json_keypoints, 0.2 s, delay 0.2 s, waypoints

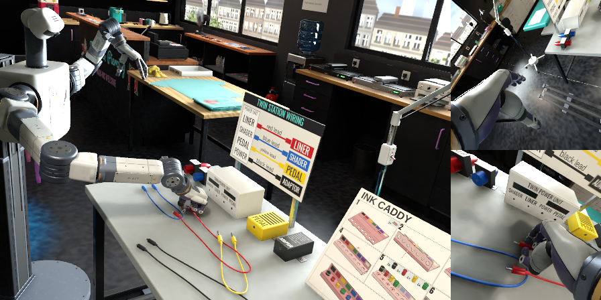R 678 -234 5, -12 20 -97, 84 54 1, 0, tips 17 35 106, 19 56 107, 7 43 66, -10 40 59, -21 40 53. L 300 360 322, 0 0 -100, -100 0 0, 96, tips 15 12 123, 21 -106 124, 4 -106 125, -13 -107 122, -28 -104 102. Base. Camera 805 -1512 726, -2 94 -35, 99 6 11
{"right": {"points": [692.2, -257.9, 121.5, 669.9, -239.5, 4.6, 686.7, -228.6, 4.8], "thumb": [17.3, 35.3, 105.6], "index": [18.6, 55.9, 107.4], "middle": [6.6, 43.5, 66.2], "ring": [-9.6, 39.7, 58.5], "little": [-21.2, 39.7, 53.4]}, "left": {"points": [300.5, 359.7, 441.9, 242.4, 359.6, 321.9, 358.4, 359.7, 321.9], "thumb": [15.1, 12.0, 123.1], "index": [21.1, -105.7, 124.2], "middle": [4.0, -106.2, 125.3], "ring": [-12.5, -106.9, 121.5], "little": [-28.1, -104.4, 102.2]}, "base": [0.0, 0.0, 0.000]}

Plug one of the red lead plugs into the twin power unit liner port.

{"right": {"points": [688.5, -252.8, 137.9, 671.4, -228.9, 21.1, 690.6, -223.3, 21.1], "thumb": [18.5, 44.8, 100.7], "index": [20.4, 46.3, 102.3], "middle": [6.6, 44.5, 62.7], "ring": [-9.6, 40.8, 57.4], "little": [-21.1, 40.6, 52.1]}, "left": {"points": [300.7, 360.0, 441.9, 242.7, 359.9, 321.9, 358.7, 360.0, 322.0]}}
